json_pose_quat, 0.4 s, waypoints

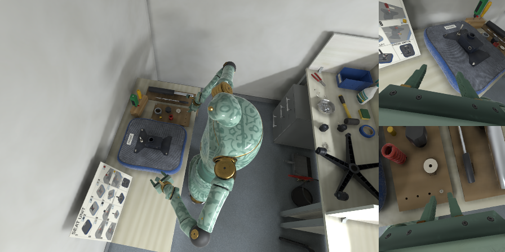R 229 -407 41, 38 -5 -92, -13 -99 0, 28. L 419 208 186, 52 -56 -64, -74 -67 -1, 72. Base. Camera 256 533 1517, -2 -47 -88, -100 -4 4
{"right": {"position": [0.229, -0.407, 0.041], "rotation": [0.014, 0.979, -0.065, 0.194], "gripper": 0.028}, "left": {"position": [0.419, 0.208, 0.186], "rotation": [0.168, 0.827, -0.367, 0.392], "gripper": 0.072}, "base": [0.000, 0.000, 0.000]}

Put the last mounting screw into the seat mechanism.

{"right": {"position": [0.250, -0.408, 0.014], "rotation": [0.013, 0.980, -0.065, 0.189]}, "left": {"position": [0.420, 0.208, 0.186]}}
